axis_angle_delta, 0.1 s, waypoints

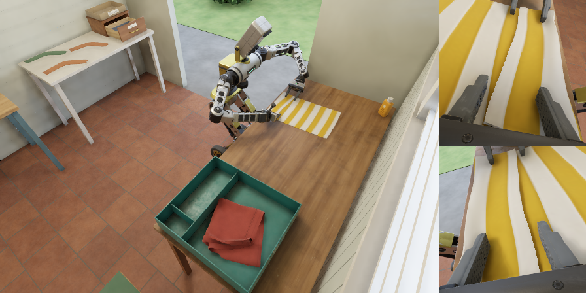R 380 -110 20, -1 88 -47, 100 -1 -2, 60. L 390 109 22, 1 -88 -47, -100 -2 2, 60. Base. Camera 944 -1368 1180, -44 51 -74, 79 61 -5

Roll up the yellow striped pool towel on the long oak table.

right position: 0.0 0.0 -0.1; rotation: -0.89 -0.46 -0.05 0.2
left position: 0.0 0.0 -0.2
base: 0.0 0.0 0.0
